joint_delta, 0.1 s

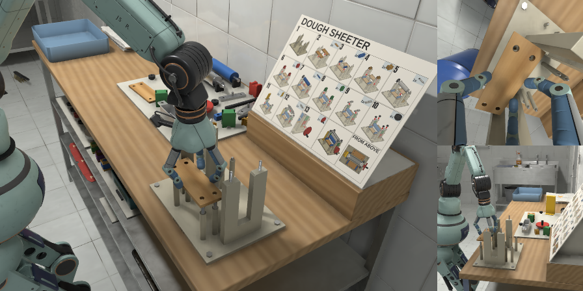R joints 51 27 95 13 50 -57, 343 -398 134, 9 0 -100, 100 -2 9, 58, tips 0 -44 146, 25 22 145, -25 23 145. Torso joints 280. Base. Camera 13 -978 660, 46 69 -56, 84 -54 2

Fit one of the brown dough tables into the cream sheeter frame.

R503508495510504491485t500519496i498487498m503485497 B500500500
